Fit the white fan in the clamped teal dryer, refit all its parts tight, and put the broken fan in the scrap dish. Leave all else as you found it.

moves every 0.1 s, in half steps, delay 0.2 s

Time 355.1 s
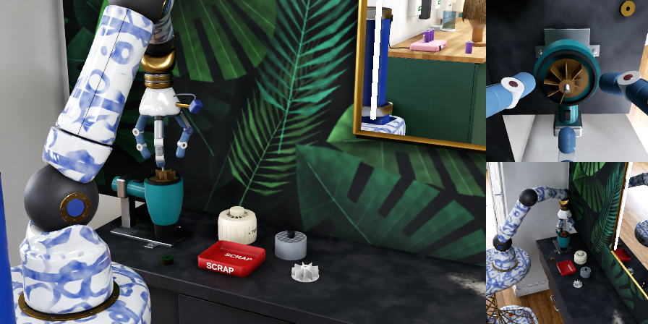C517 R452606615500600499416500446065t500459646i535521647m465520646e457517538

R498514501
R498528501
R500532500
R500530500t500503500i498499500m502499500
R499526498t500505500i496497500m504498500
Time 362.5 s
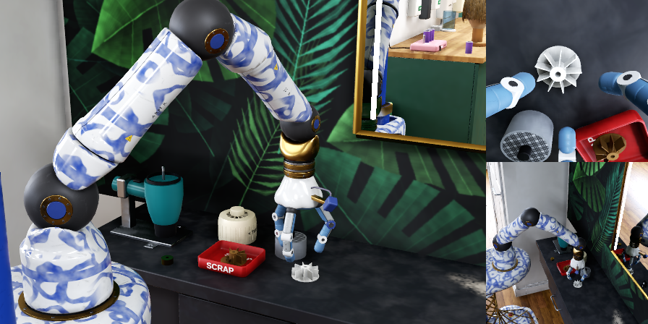C517 R524639570499600500401499487065t500459646i535520646m465520646e483527519

hold
hold
R497500500502500499500
hold
R500500500
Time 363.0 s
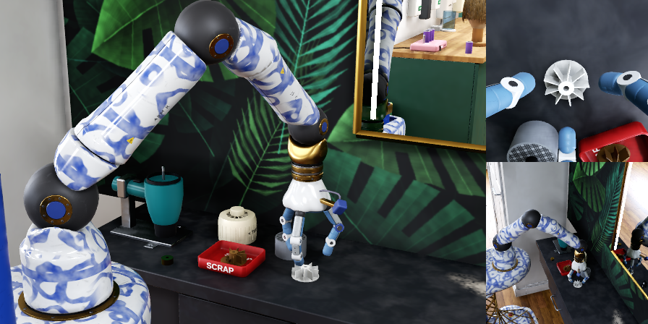C517 R526640569500600499401500486065t500459646i535520646m465520646e485528519

R501502502
R500514503
R498526504
R498532504
R498530501t500503500i498499500m502499500
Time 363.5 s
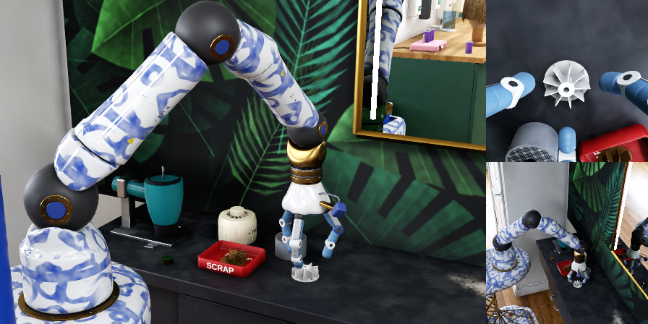C517 R526642570500600500401500486065t500459646i535520646m465520646e485529519

R498522501t500505500i496498500m504498500
R500516500
R500510500t500505500i496498500m504498500
Rt500505500i496498500m504497500
Rt500505500i496498500m504497500
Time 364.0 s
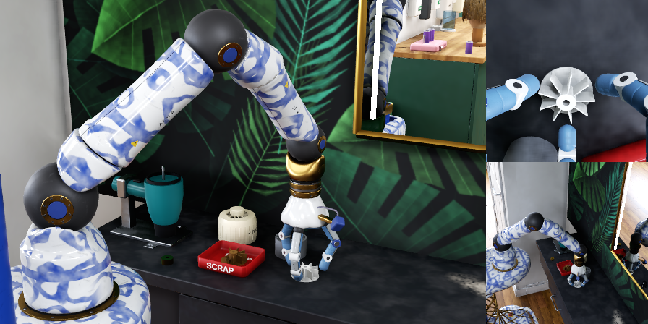C517 R526648570500600500401500486057t500464647i532518646m468519646e488532521

Rt500505500i496498500m504498500
Rt500502500i496497500m504498500
Rt500503499i496497499m504498499
Rt500507498i491494497m509495497
R500496500t500511496i486492495m513492495
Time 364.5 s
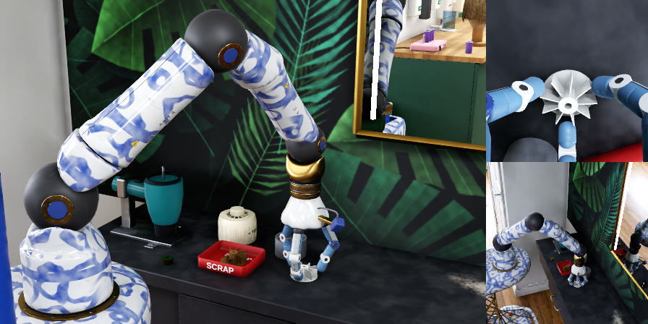C517 R526649570500600500401500486049t500468647i529517647m471517647e488532521

R498488501502500499500t500511496i486492495m513492495
R491478505507496489500
R481470508514492479500
R467462517519490472500
R453456525520488474500
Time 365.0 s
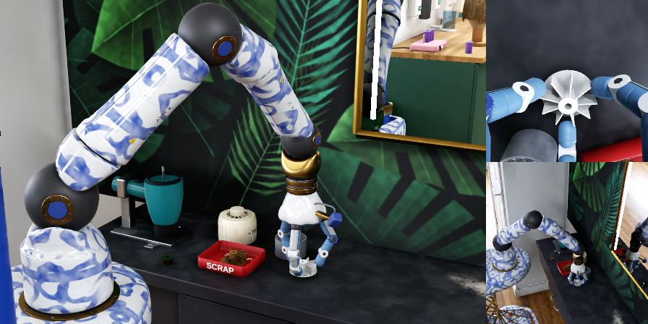C517 R525645571506600504401506484047t500470646i528516646m473516646e486530521

R438450535521488475500
R430444541522490477500
R424442543524490478500
R427448544526490481500
R446464531518492488500
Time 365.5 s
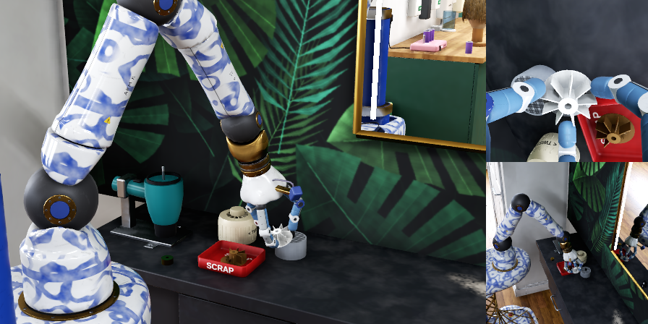C517 R513634578526594522407531479047t500470646i528516646m473516646e463514520

R468480518511494494500
R483490511507496497500
R485490510507498497500
R483490511506498498500
R483490511506496498500
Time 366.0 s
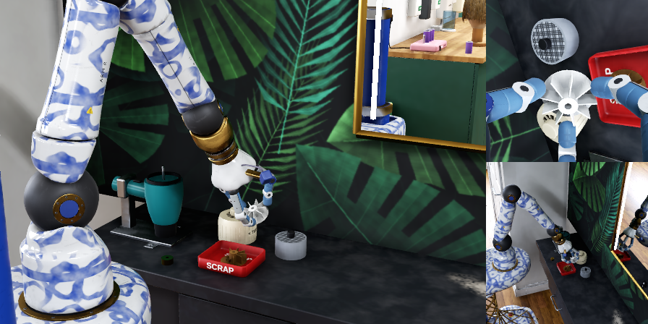C517 R500624586535586538413545479047t500470646i528516646m473516646e446509520

R483490511507496497500e468496508
R480490511507496497500e462496513
R479486512507498497500e465496508
R483486511504498499500
R486488509
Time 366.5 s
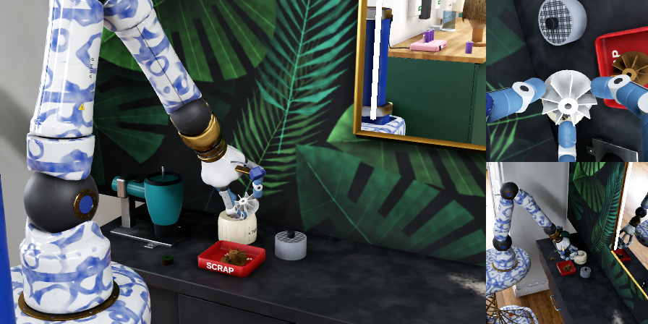C517 R496622589536583544415548479047t500470646i528516646m473516646e439508522

R486490509500498500500
R485492510501498502500
R485490510501498502500e503500485
R488490510501498502500e506500482
R488490507501496502500e503498485
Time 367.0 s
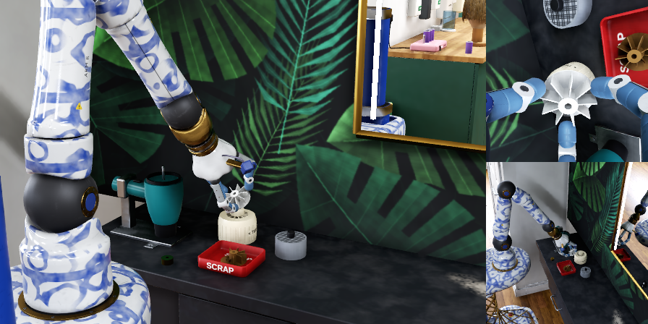C517 R491619592535581546415549479047t500470646i528516646m473516646e436507520

R485492510e501498489
R485492510501496502500e498498491
R485492510e495500494
R480488514498496504500e493498495
R471482521492494509500
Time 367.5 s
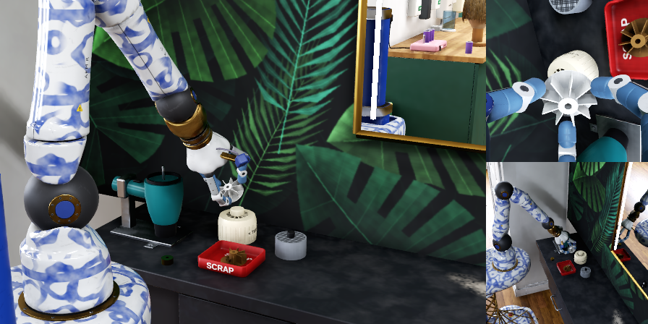C517 R488616594533581548415548477047t500470646i528516646m473516646e436507516

R459478528490494513500
R454476532489492514500
R443470538483490517500
R431462548477490519500
R426462552472490520500t500509497i486492494m513492495
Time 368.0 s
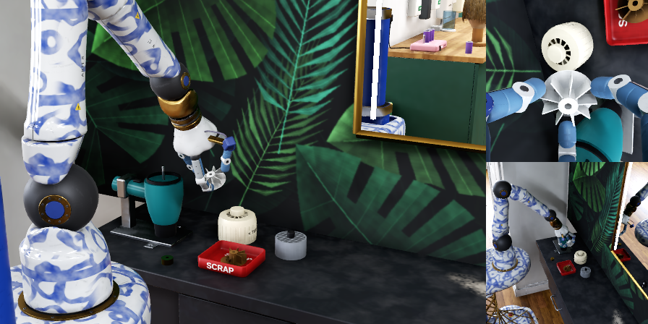C517 R478610600523588542413538469047t500470646i528516646m473516646e433506516

R428466551471490518500
R435478547471490516500
R446490541469490512500
R463506530468490511500
R477518519468490508500e562544573
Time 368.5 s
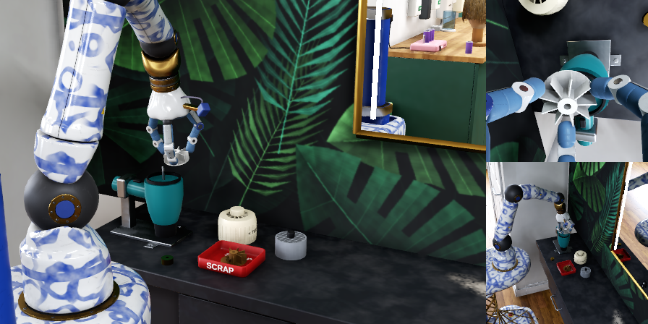C517 R458602612506598519412514454046t500469646i527516646m472515646e447509523

R489516509478494505500
hold
hold
hold
R496506501
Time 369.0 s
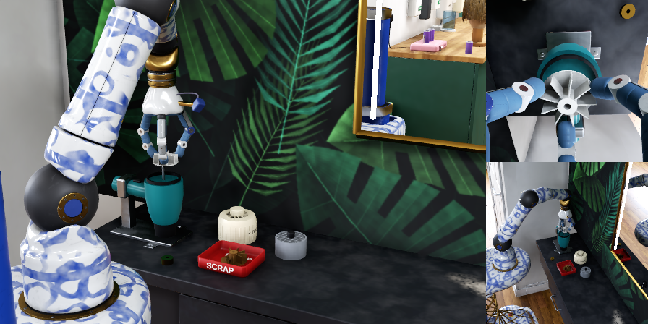C517 R453605615500600500415500448046t500469646i527516646m472515646e459517537

R493512501
R493512501
R495508504
R497504503
R498504501
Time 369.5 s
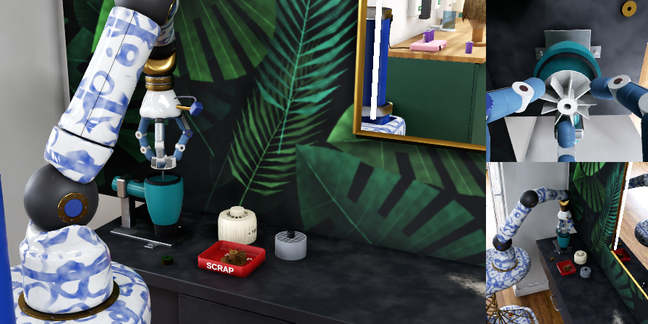C517 R452607615500600500415500448046t500469646i527516646m472515646e459518538

R500504500
R502506499
hold
hold
hold
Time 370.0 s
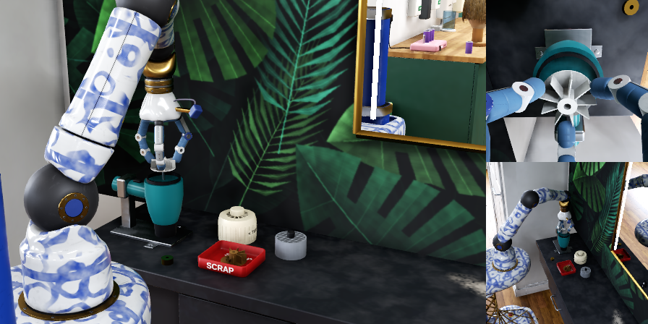C517 R452608615500600500415500448046t500469646i527516646m472515646e460518539

R500508500t500510497i488492496
R500518500
R500524500
R500522500
R500518500
R500512500
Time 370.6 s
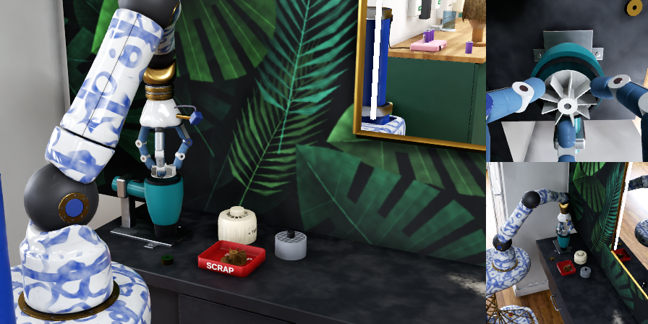C517 R452612615500600500415500448046t500469646i528516646m472516646e460519540

R500508500
R500506500
hold
hold
R500500500498498501500t500505499i493496498m507496498
Rt500501500i499500500m501500500
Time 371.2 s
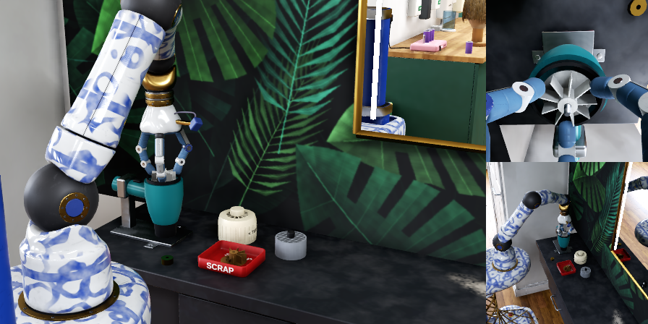C517 R452615615500600501415500448046t500469646i528516646m473516646e461520541

Rt500499500i501500500m499500500
Rt500498500i501501500m499501500
Rt500497500i502501500m498501500
Rt500497500i503501500m497501500
Rt500494500i506503500m495503500
Ri507504500m494504500
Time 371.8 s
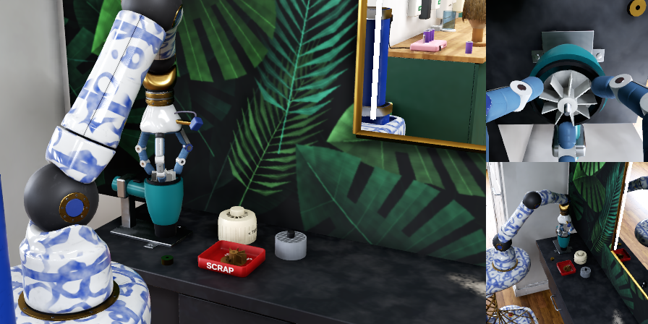C517 R452615615500600500415500447050t500467646i529517646m471517646e461520541

Rm493504500
Ri507504501m493504501
R500498500i503502501m494503501
R500492500i499500501m499500501
R500486500i498499500m502499500
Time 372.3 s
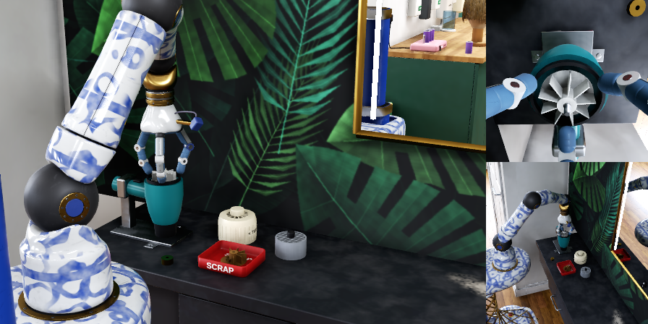C517 R452615615500600500415500447063t500461646i535520646m465520646e461520541

R500482500t500501500i499499500m501499500
R501478492500498500500t500507500i495497500m506497500
R502476480500494500500t500511500i490494500m510495500
R504482461500490500500t500511500i489494500m511494500
R509494441500490500500t500504500i490494500m510494500
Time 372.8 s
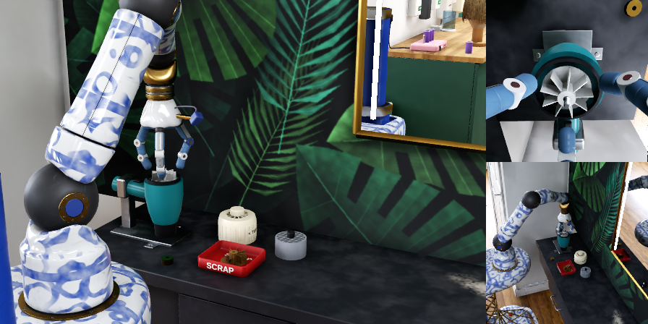C517 R452612615500600500415500447063t500461646i535520647m465520647e460519539

R512514423499492498500t500504500i495497500m504497500
R512532413499492498500t500501500i498499499
R512554413498492501500t500506499i495497498m505497498
R512570420498492501500t500499500i499500500m501500500
R510582440498490501500t500503499i495497498m505497498
